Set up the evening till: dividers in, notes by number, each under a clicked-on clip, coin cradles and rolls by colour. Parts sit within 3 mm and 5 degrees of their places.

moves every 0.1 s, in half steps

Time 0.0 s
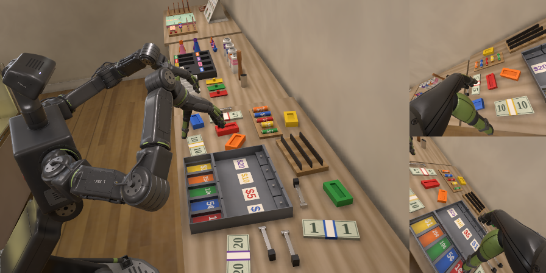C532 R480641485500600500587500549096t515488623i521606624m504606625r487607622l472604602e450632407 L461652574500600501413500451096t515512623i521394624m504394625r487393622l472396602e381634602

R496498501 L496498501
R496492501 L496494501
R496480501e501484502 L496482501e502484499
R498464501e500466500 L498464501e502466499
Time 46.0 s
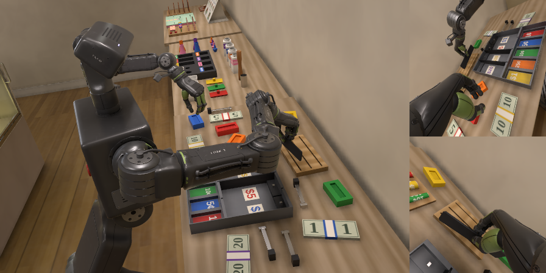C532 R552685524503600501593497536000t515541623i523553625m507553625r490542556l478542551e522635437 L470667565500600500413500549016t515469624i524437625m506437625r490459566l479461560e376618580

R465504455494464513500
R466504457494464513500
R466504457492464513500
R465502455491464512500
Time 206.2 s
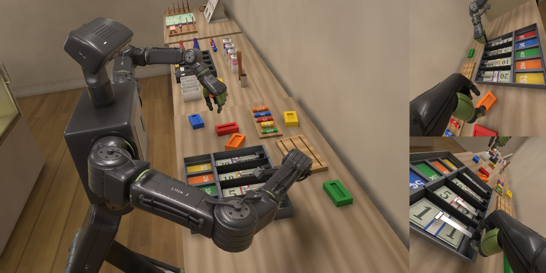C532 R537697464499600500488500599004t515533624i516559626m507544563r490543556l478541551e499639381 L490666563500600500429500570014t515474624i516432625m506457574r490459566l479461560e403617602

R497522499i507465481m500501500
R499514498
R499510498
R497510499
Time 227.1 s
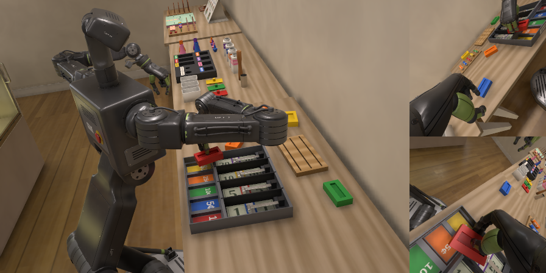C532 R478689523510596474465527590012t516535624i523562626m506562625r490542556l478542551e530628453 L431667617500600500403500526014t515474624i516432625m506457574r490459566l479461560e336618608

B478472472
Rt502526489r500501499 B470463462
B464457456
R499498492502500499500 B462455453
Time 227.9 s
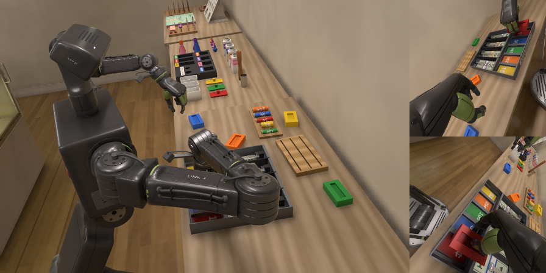C532 R477689466504596474485526595012t515535624i523562626m506562625r490543556l478542551e511628386 L452666568500600501412500547014t515474624i516432625m506457574r490459566l479461560e358618581

B492489488
hold
hold
hold
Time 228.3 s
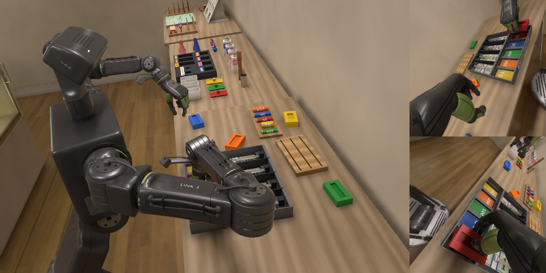C532 R476689460503596473488527596012t515535624i523562626m506562625r490543556l478542551e509628381 L454667563500600500413500549014t515474624i516432625m506457574r490459566l479461560e360618578

hold
hold
hold
hold
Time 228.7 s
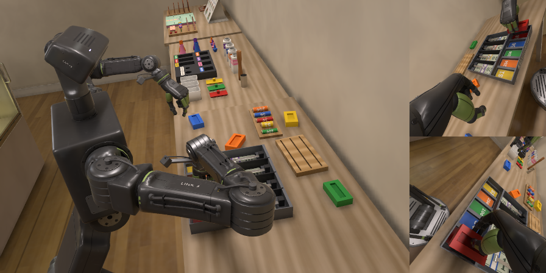C532 R476689460503596474489527596012t515535624i523562626m506562625r490543556l478542551e509628380 L454666562500600500413500549014t515474624i516432625m506457574r490459566l479461560e360618578

hold
hold
hold
hold
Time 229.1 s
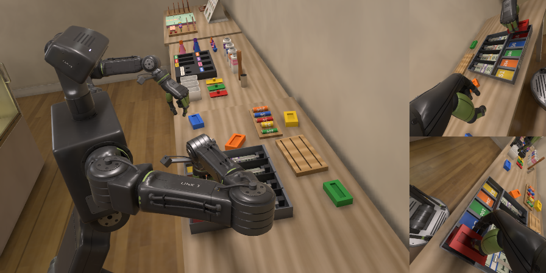C532 R476689460503596473488527596012t515535624i523562626m506562625r490543556l478542551e509628380 L454667563500600500413500549014t515474624i516432625m506457574r490459566l479461560e360618578

hold
R498510494
R496524495499500503500
R496534495
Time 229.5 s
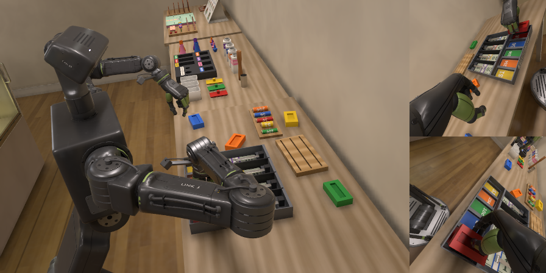C532 R476691460503596473488527596012t515535624i523562626m506562625r490543556l478542551e509630380 L454666563500600500413500549014t515474624i516432625m506457574r490459566l479461560e360618578

R499536496
R499534496
R499528496
R501516496
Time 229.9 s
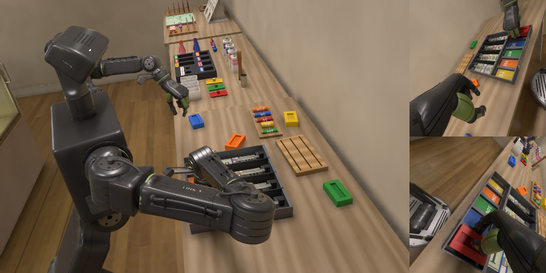C532 R476698459502596473488527595012t515535624i523562626m506562625r490543556l478542551e508634380 L454667563500600500413500549014t515474624i516432625m506457574r490459566l479461560e360618578

R501508496
R497504499
R496502499
R497504499
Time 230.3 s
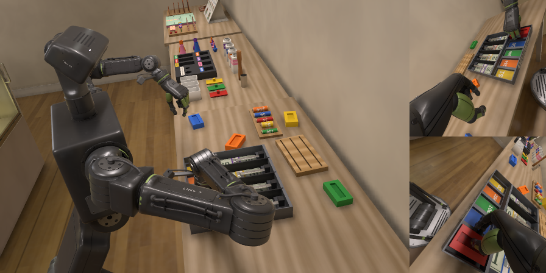C532 R475701460502596473488527596012t515535624i523562626m506562625r490543556l478542551e508636380 L454666563500600500413500549014t515474624i516432625m506457574r490459566l479461560e360618578

R499506496
R499506496
R499506496
R499506498
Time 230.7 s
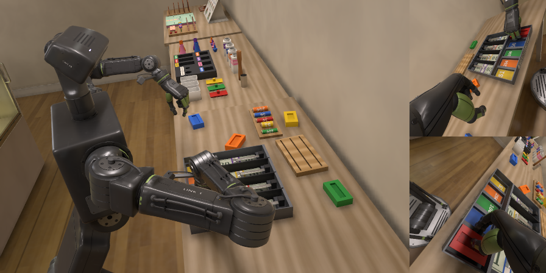C532 R475702459502596473488527596012t515535624i523562626m506562625r490543556l478542551e508637380 L454666563500600500413500549014t515474624i516432625m506457574r490459566l479461560e360618578

R499504498t501520493i499489496m500492496
Rt500507498i500497499m500497499
Rt500499500i500502500m500501500
Rt501498499i500505500m500504500
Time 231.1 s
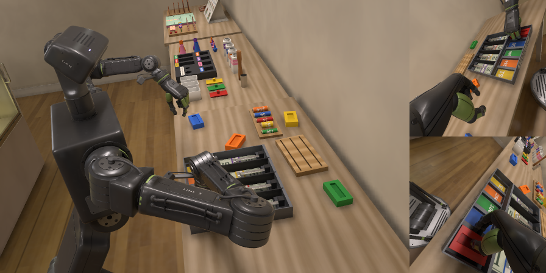C532 R475703460502596473488527596014t515532625i524561625m506562625r490543556l478542551e508637380 L454667563500600500413500549014t515474624i516432625m506457574r490459566l479461560e360618578

Rt501498499m500505500
Ri500505501
Ri500505502
Ri500506502
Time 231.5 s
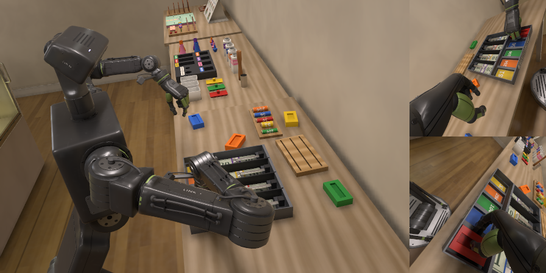C532 R475703459502596473488527596019t515530624i523562624m506565624r490543556l478542551e508637380 L454666563500600500413500549014t515474624i516432625m506457574r490459566l479461560e360618578

Ri500507502m500502501
Ri501508501m500502501
Ri501509502
Ri501509502m500502501
